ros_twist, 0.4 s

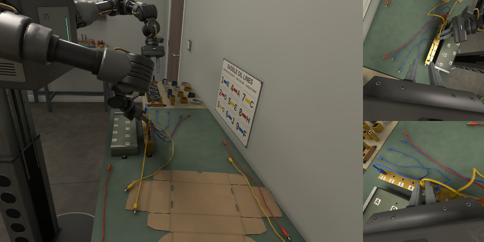R 424 147 989, 54 45 -71, 64 -76 0, 10. L 443 324 1184, 14 -38 -91, -94 -34 0, 27. Base. Camera 528 -860 1496, 6 89 -44, 100 -2 9

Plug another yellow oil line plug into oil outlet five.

right_twist: {linear: {x: 0.000, y: -0.001, z: -0.021}, angular: {x: 0.00, y: 0.00, z: 0.00}}
right_gripper: {position: 0.000}
left_twist: {linear: {x: 0.000, y: 0.000, z: 0.000}, angular: {x: 0.00, y: 0.00, z: 0.00}}
left_gripper: {position: 0.027}
cmd_vel: {linear: {x: 0.000, y: 0.000}, angular: {z: 0.000}}
